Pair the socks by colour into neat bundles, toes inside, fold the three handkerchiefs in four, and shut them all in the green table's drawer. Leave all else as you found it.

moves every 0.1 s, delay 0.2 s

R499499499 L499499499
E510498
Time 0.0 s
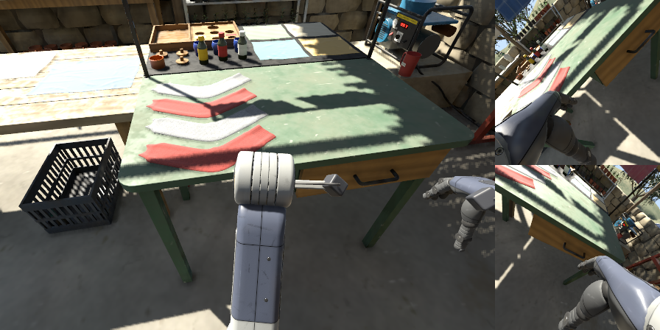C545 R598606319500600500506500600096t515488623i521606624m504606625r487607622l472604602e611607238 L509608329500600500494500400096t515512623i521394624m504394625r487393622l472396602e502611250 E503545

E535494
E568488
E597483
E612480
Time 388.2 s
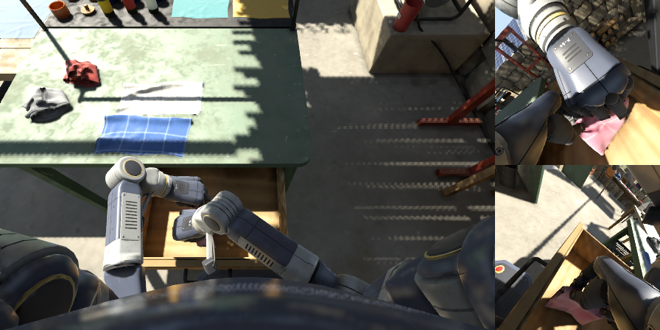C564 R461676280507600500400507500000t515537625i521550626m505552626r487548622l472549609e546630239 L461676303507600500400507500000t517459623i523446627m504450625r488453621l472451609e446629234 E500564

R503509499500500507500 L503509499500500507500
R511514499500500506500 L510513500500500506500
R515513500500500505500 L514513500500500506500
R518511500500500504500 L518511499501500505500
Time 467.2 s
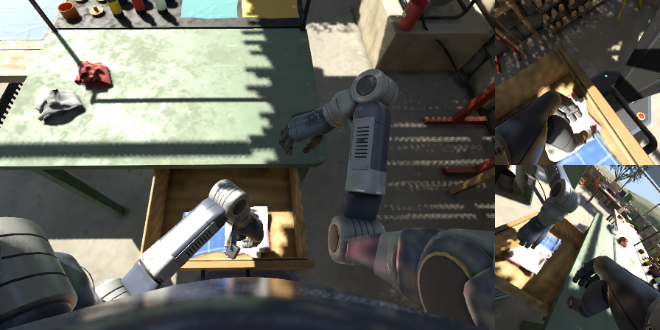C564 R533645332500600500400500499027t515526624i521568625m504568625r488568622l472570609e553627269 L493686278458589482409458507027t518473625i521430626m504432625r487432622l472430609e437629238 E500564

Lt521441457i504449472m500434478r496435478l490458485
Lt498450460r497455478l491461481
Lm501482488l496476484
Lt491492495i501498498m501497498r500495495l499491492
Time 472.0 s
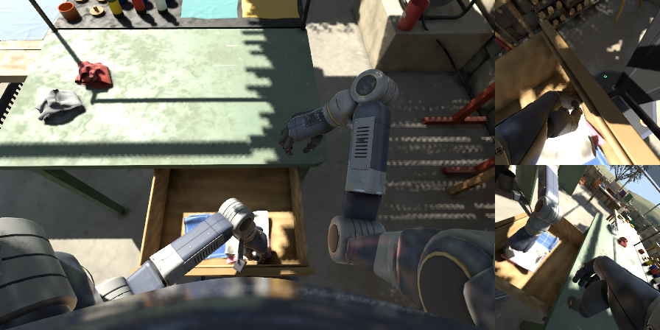C564 R533645332500600500400500499027t515526624i521568625m504568625r488568622l472570609e553627270 L497703272459589482409460507000t533422595i529394623m505459564r490463559l478462554e437629239 E500564

Li497492497
Li498491496
Li498491496
Li498491496
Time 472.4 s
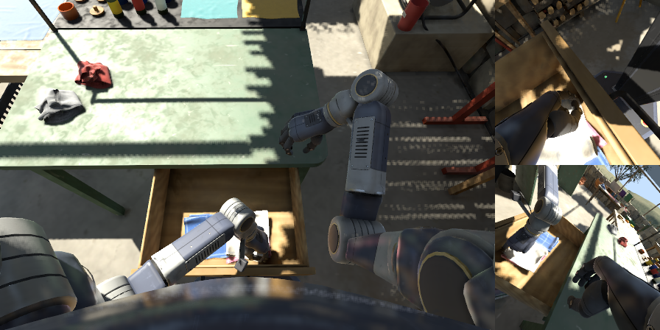C564 R533645332500600500400500499027t515526624i521568625m504568625r488568622l472570609e553627270 L497703272459589482409460507000t533422595i529392622m505459564r490463559l478462554e437630239 E500564

Li498494498
hold
L500498499i499495498
L500492499i499495498
L500484499i501501501
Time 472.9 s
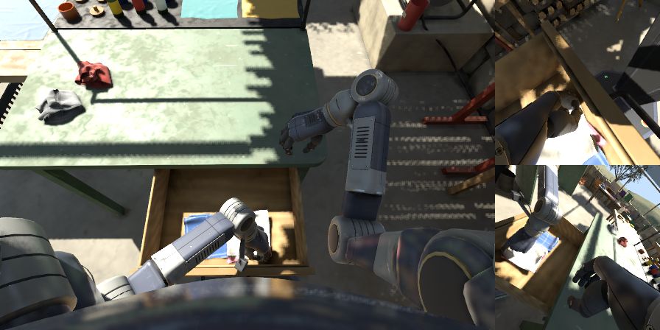C564 R533645332500600500400500499027t515526624i521568625m504568625r488568622l472570609e553627270 L497703272459589482409460507000t533422595i528387620m505459564r490463559l478462554e437630239 E500564

L498479499i502505502
L494478500i501506502
L487480501i501504501
L483483502
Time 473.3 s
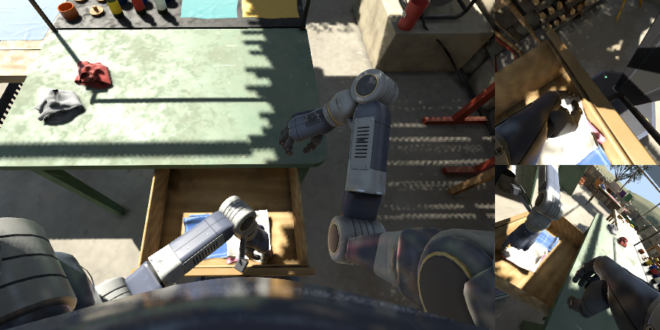C564 R533645332500600500400500499027t515526624i521568625m504568625r488568622l472570609e553627269 L497696272458589482409459507000t533422595i528386620m505459564r490463559l478462554e436629238 E500564

L483486503
L487490503
L494496501
hold
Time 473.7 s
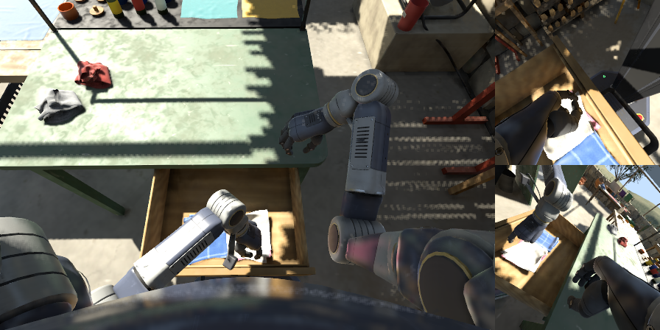C564 R533645332500600500400500499027t515526624i521568625m504568625r488568622l472570609e553627270 L490688273458589482409459507000t533422595i529390621m505459564r490463559l478462554e433628234 E500564

L500500499
hold
L501500500
L505502503
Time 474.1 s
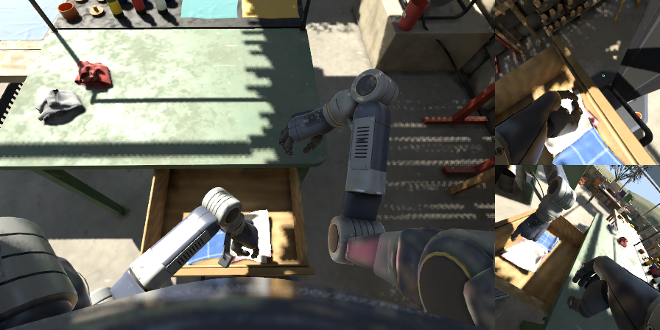C564 R533645332500600500400500499027t515526624i521568625m504568625r488568622l472570609e553627270 L489688274458589482409459507000t533422595i529390621m505459564r490463559l478462554e433628234 E500564

L509504506
L511505507
L510507507
L509509506
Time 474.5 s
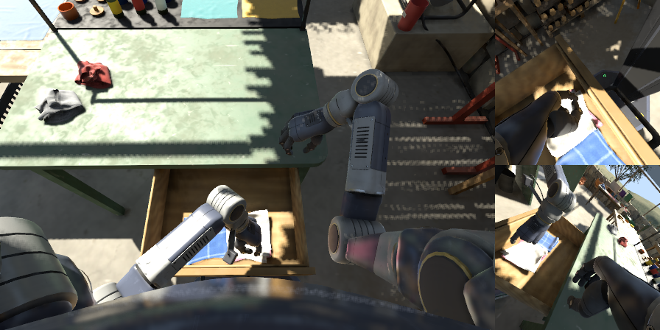C564 R533645332500600500400500499027t515526624i521568625m504568625r488568622l472570609e553627270 L492689276458589482409458507000t533422595i529390621m505459564r490463559l478462554e436629237 E500564

L507510504
L505511502
L503513501
L502514501
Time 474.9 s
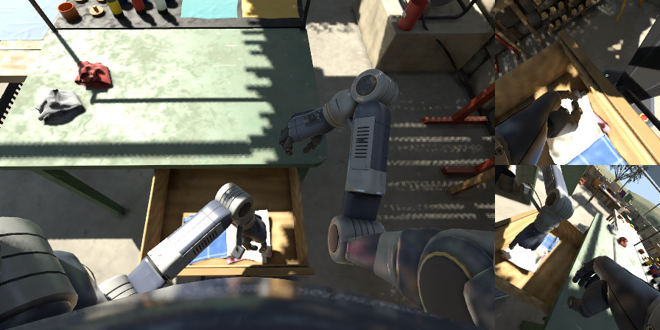C564 R533645332500600500400500499027t515526624i521568625m504568625r488568622l472570609e553627269 L495693278458589482409458507000t533422595i529390621m505459564r490463559l478462554e438630239 E500564

L502513500
L501512499
L500509499
hold
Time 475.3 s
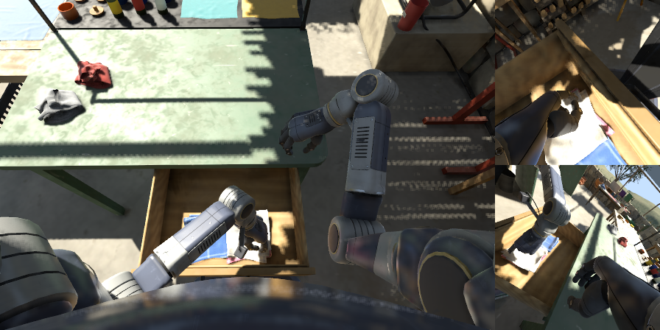C564 R533645332500600500400500499027t515526624i521568625m504568625r488568622l472570609e553627269 L497700279458589482409458507000t533422595i529390621m505459564r490463559l478462554e440630241 E500564

hold
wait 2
L500500498
L500500496
L500500495
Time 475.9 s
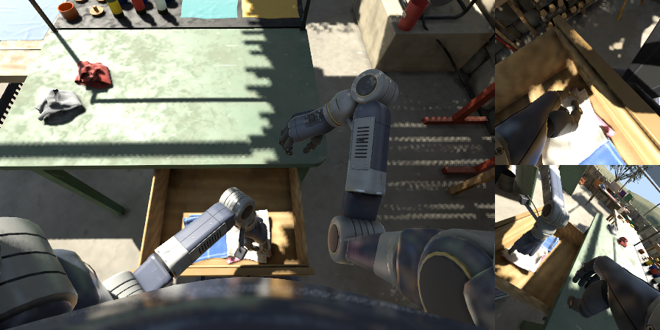C564 R533645332500600500400500499027t515526624i521568625m504568625r488568622l472570609e553627269 L497701279458589482409459507000t533422595i529390621m505459564r490463559l478462554e440630241 E500564

L499500494
L499500493
L500500493
L500500493
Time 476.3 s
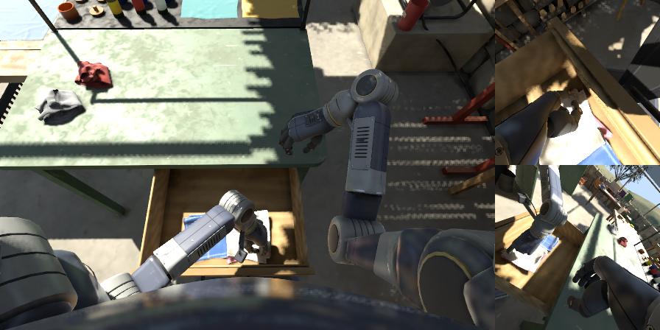C564 R533645332500600500400500499027t515526624i521568625m504568625r488568622l472570609e553627269 L496701276458589482409458507000t533422595i529390621m505459564r490463559l478462554e439630240 E500564

L500500493
L500500494
L500500495
L500500496
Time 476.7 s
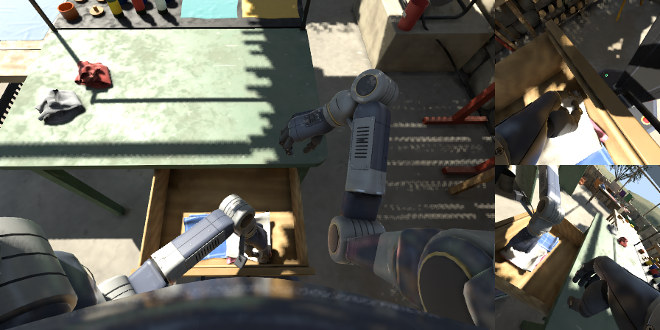C564 R533645332500600500400500499027t515526624i521568625m504568625r488568622l472570609e553627269 L497701274458589482409458507000t533422595i529390621m505459564r490463559l478462554e437630239 E500564

L500499497
hold
hold
hold
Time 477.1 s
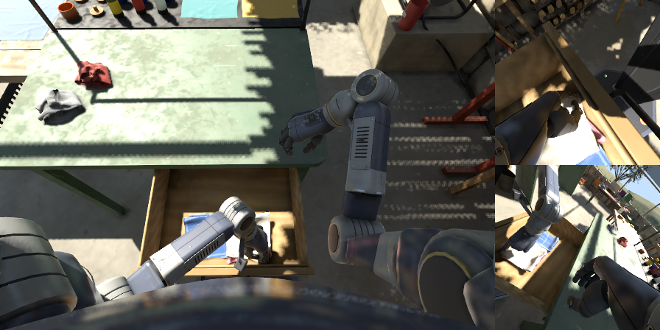C564 R533645332500600500400500499027t515526624i521568625m504568625r488568622l472570609e553627269 L497701272458589482409458507000t533422595i529390621m505459564r490463559l478462554e437629239 E500564

L500493499
L499485499
L499480500
L497478500
L492478502
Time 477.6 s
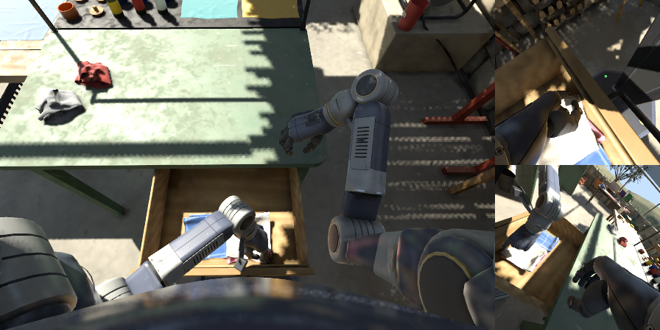C564 R533645332500600500400500499027t515526624i521568625m504568625r488568622l472570609e553627269 L496697272458589482409459507000t533422595i529390621m505459564r490463559l478462554e436629238 E500564

L487479503
L483480505
L479482506
L479486506e494498495
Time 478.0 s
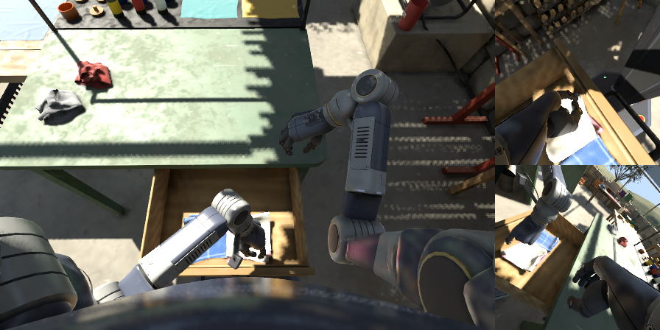C564 R533645332500600500400500499027t515526624i521568625m504568625r488568622l472570609e553627269 L493688273458589482409459507000t533422595i529390621m505459564r490463559l478462554e434629236 E500564

L483490505
L490495502
hold
hold
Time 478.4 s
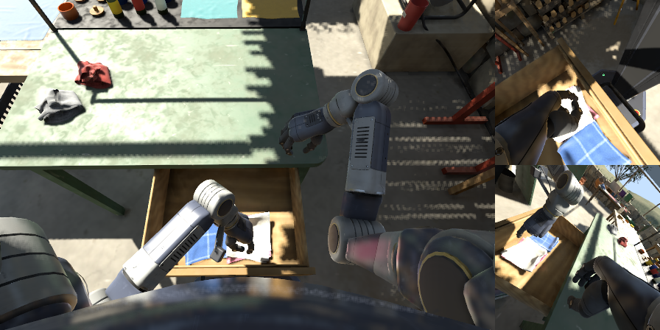C564 R533645332500600500400500499027t515526624i521568625m504568625r488568622l472570609e553627269 L484681276458589482409459507000t533422595i529390621m505459564r490463559l478462554e432628233 E500564

hold
L504502502
L509505504
L512507505
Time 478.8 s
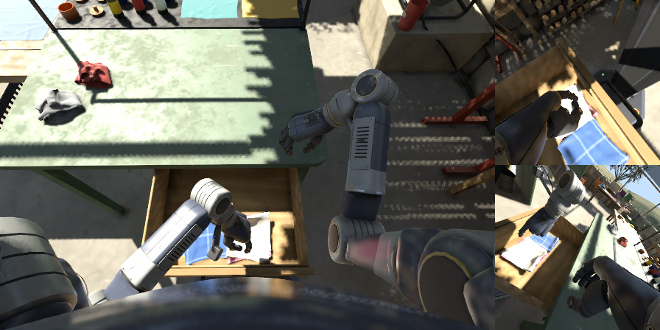C564 R533645332500600500400500499027t515526624i521568625m504568625r488568622l472570609e553627270 L484682277458589482409459507000t533422595i529390621m505459564r490463559l478462554e433628234 E500564

L513509506
L514511506
L514513505
L512515504
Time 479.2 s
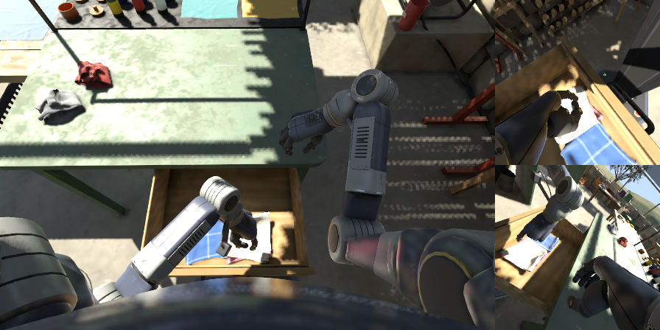C564 R533645332500600500400500499027t515526624i521568625m504568625r488568622l472570609e553627269 L490685279458589482409458507000t533422595i529390621m505459564r490463559l478462554e437629238 E500564

L510516503
L508517502
L506518501
L504518501
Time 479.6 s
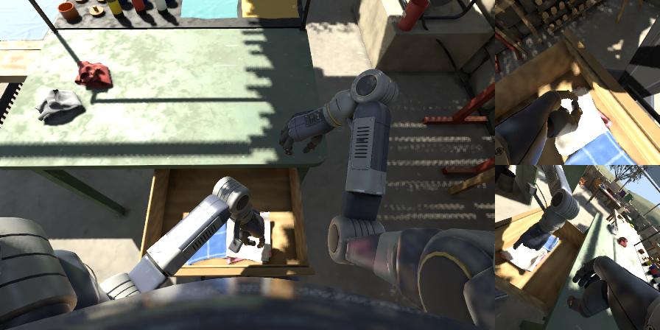C564 R533645332500600500400500499027t515526624i521568625m504568625r488568622l472570609e553627269 L494691281458589482409458507000t533422595i529390621m505459564r490463559l478462554e440630240 E500564

L502517500
L501514499
L500511499
L500506499
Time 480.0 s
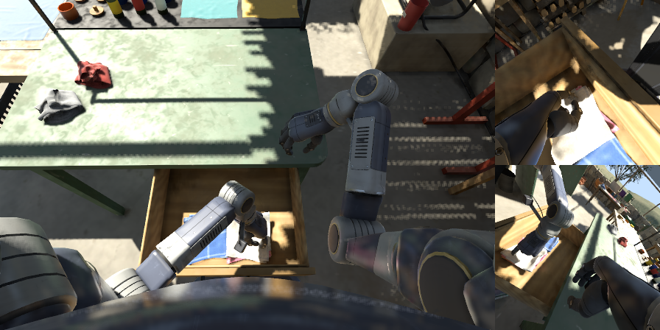C564 R533645332500600500400500499027t515526624i521568625m504568625r488568622l472570609e553627269 L496700282458589482409458507000t533422595i529390621m505459564r490463559l478462554e442630242 E500564

hold
L498502499
Li499498500
hold
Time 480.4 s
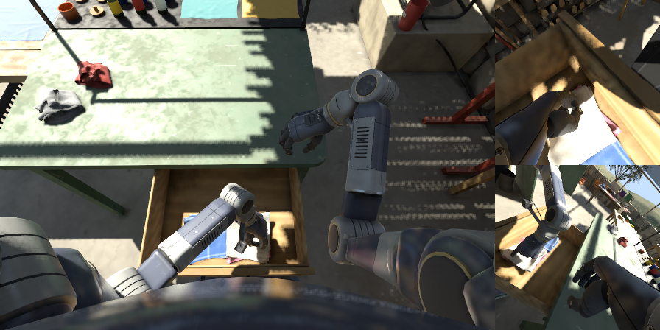C564 R533645332500600500400500499027t515526624i521568625m504568625r488568622l472570609e553627270 L497702282459589482409459507000t533422595i530392621m505459564r490463559l478462554e442630243 E500564

L498502497i498498500
L498502496i498497499
L499502494
L499502493
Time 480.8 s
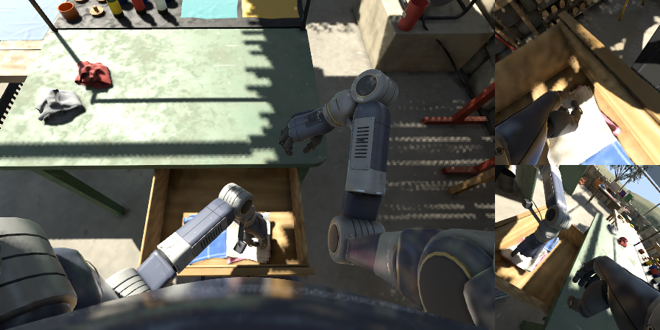C564 R533645332500600500400500499027t515526624i521568625m504568625r488568622l472570609e553627269 L497702282459590482409460507000t533422595i529391622m505459564r490463559l478462554e442630242 E500564

L498502492
L498502491i501497499
L498502491
L498502491
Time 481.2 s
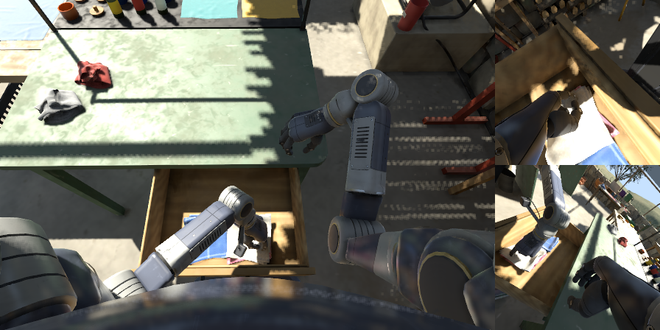C564 R533645332500600500400500499027t515526624i521568625m504568625r488568622l472570609e553627269 L497702279459590482409460507000t533422595i527390621m505459564r490463559l478462554e440630241 E500564

L498502492
L498502493
L498502494i502500500
hold
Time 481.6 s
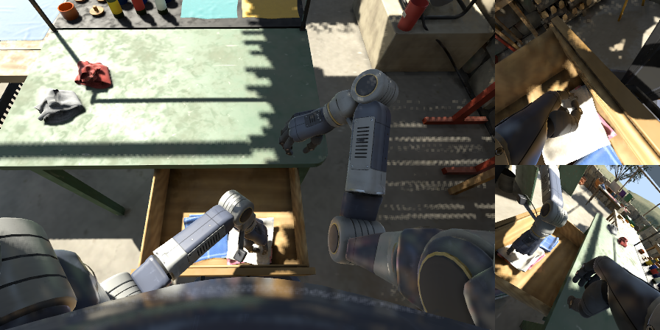C564 R533645332500600500400500499027t515526624i521568625m504568625r488568622l472570609e553627269 L497702277460590482409460506000t533422595i528388621m505459564r490463559l478462554e439630240 E500564

Li502501500
L498502497
hold
Li500502500
hold
Li500502501
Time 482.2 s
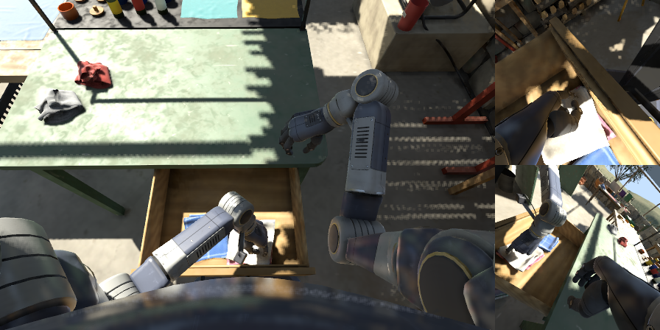C564 R533645332500600500400500499027t515526624i521568625m504568625r488568622l472570609e553627269 L497702276459590482409460506000t533422595i529389621m505459564r490463559l478462554e438630240 E500564

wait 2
L498493498i499502501
L498484498
L498477499
L496474500i500499500
L491473503
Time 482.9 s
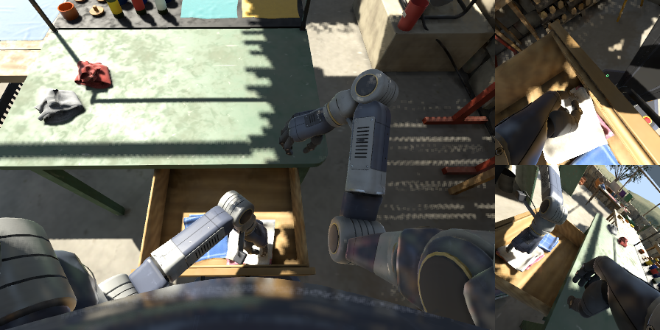C564 R533645332500600500400500499027t515526624i521568625m504568625r488568622l472570609e553627269 L496697276458589482409459507000t533422595i529391622m505459564r490463559l478462554e437630239 E500564

L485473505
L479476507
L475480508
L476484508
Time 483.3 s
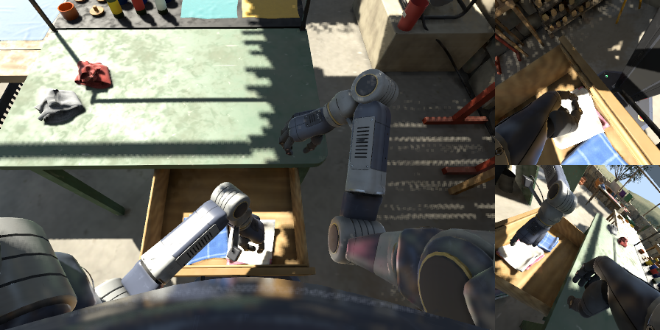C564 R533645332500600500400500499027t515526624i521568625m504568625r488568622l472570609e553627269 L493687277458589483409459507000t533422595i529390622m505459564r490463559l478462554e436629237 E500564

L479488507
L487494504
hold
hold
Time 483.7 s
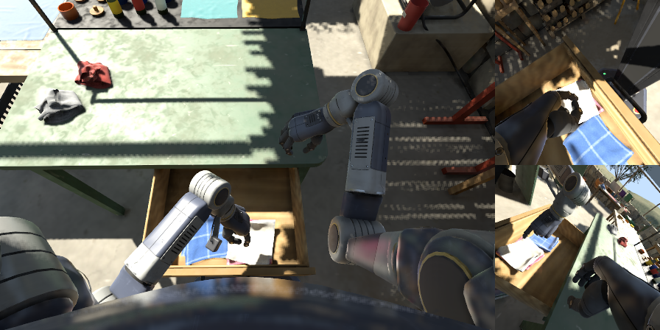C564 R533645332500600500400500499027t515526624i521568625m504568625r488568622l472570609e553627269 L482679281458589482409459507000t533422595i529390622m505459564r490463559l478462554e435628234 E500564

hold
R499498501 L499494499501500498500
R498496504 L498488500502500496500
R497495505500499500500 L497485501503500495500
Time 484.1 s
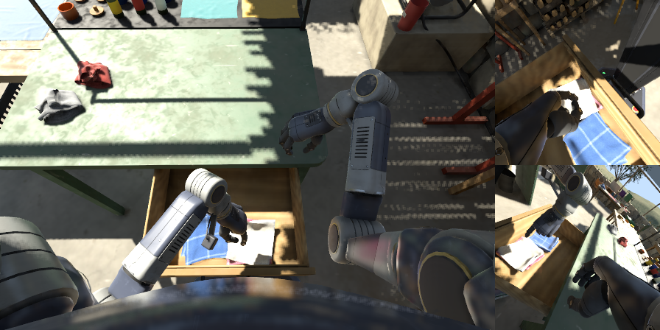C564 R533645332500600500400500499027t515526624i521568625m504568625r488568622l472570609e553627269 L481679281458589482409459507000t533422595i529390622m505459564r490463559l478462554e435629234 E500564

R497495506 L497484503503499495500
R496495508501498500500 L497482505503499494500
R494495509 L496480507504499493500
R493494511500498500500 L495479508504498493500
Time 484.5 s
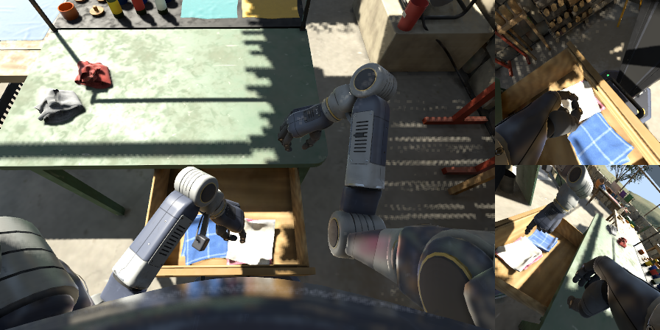C564 R532643335500600500400500497027t515526624i521568625m504568625r488568622l472570609e553626274 L481672283466593486406466504000t533422595i529390622m505459564r490463559l478462554e433628231 E500564

R492494512500498500500 L495477510504498493500
R491494513500498500500 L495476513504498493500
R490493515501498500500 L496475516504497492500
R488493517502498500500 L495473520504495491500
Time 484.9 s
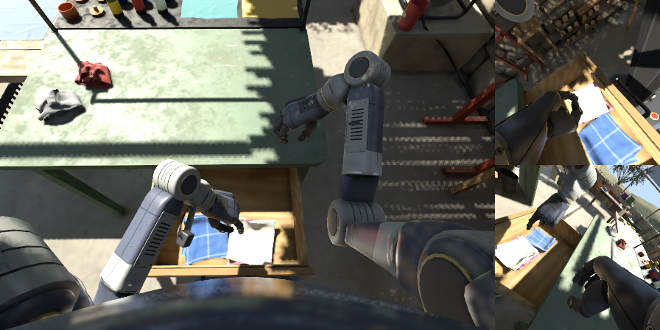C564 R529640341500600500400500494027t515526624i521568625m504568625r488568622l472570609e553623280 L479662288477597491403477500000t533422595i529390622m505459564r490463559l478462554e435628230 E500564

R485494518503497500500 L495471525505493491500
R483494519504497501500 L495471529504492491500
R482494519505497501500 L495473532503492491500
R482495518505497500500 L495478532503491493500
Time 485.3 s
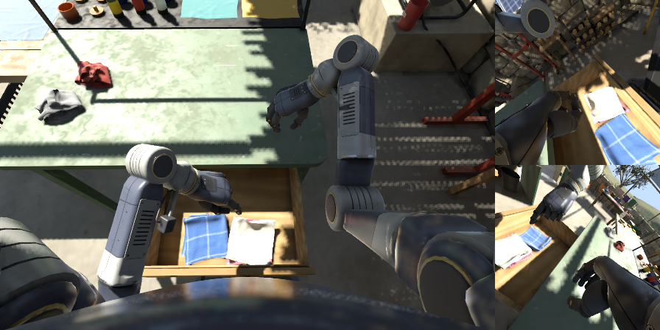C564 R523638349500600503400500490027t515526624i521568625m504568625r488568622l472570609e551619287 L477650298491600497401491491000t533422595i529390622m505459564r490463559l478462554e442629235 E500564

R482496517504498500500 L496482531502491496500
R482496515503498501500 L496486529501491498500
R484497514503498501500 L497488527501491499500
R484497512503498501500 L497490525501492500500
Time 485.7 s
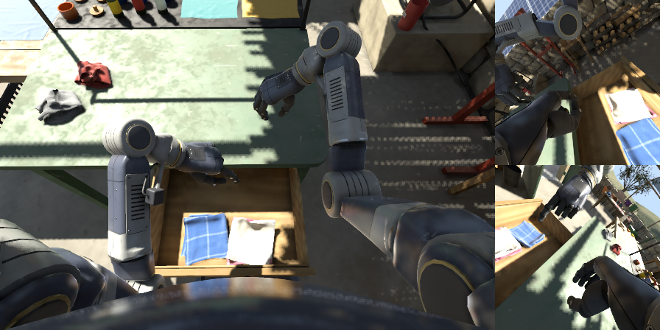C564 R515636357499600508401501486027t515526624i521568625m504568625r488568622l472570609e549615292 L476641312501600500403500477000t533422595i529390622m505459564r490463559l478462554e449630248 E500564

R485497511502498500500 L497492523501492500500e514497521
R486498509502498500500 L497494521500492500500
R488498508 L499496519500493501500
R490498506502499501500 L498498516500494501500
